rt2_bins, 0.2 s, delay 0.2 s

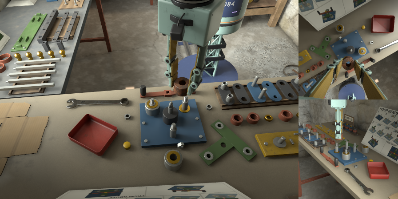R 764 -367 148, 0 0 -100, -62 -79 0, 48. Camera 1179 -469 562, -65 0 -76, 6 100 -5

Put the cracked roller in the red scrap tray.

0 137 92 122 129 129 133 199
